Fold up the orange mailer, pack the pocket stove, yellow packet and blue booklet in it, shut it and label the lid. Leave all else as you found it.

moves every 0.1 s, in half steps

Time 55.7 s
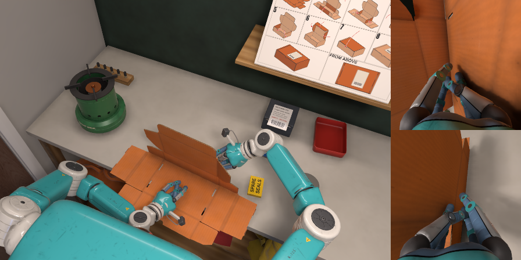C553 R519749396426567505565569530000t500521611i518500631m500525630r486500630e577707324 L488773383555537575542565437000t500480613i518500630m500477630r493500628e398750382

R470522463493496476500 Lt500499499
R476534473499500477500r492500502 Lt500498499r467500504
R483542482503502477500r494500501 Lr468500504
R487544486506502476500r494500501 Lt500499499r468500504
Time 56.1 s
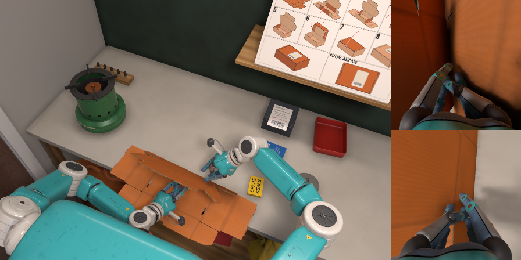C553 R513755389439580503577557529000t500521611i518500631m500525630r484500631e578704325 L488773383555537575542565437000t500480613i518500630m500477630r494500628e398750382

R488544484509504475500m500497500e497484505 Lt500499498r469500504
R487542482509504475500r493500501e497480505 Lr468500504
R491532484507502483500r490500501e497486505 Lt500499499r469500503
R494522490r484500503e499498502 Lt500498499
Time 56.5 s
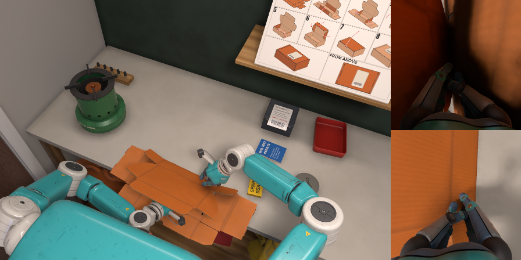C553 R511762387453588510585542531000t500521611i518500631m500525631r497500627e578699325 L488773383555537575542565437000t500480613i518500630m500477630r495500627e398750382

Rr479500504e500504500 Lt500497498r471500504
Rr477500505 Lt500499499r467500505
Rm500496499r475500505 Lr466500505
R502490505493498508500m500495499r474500505 Lr465500506
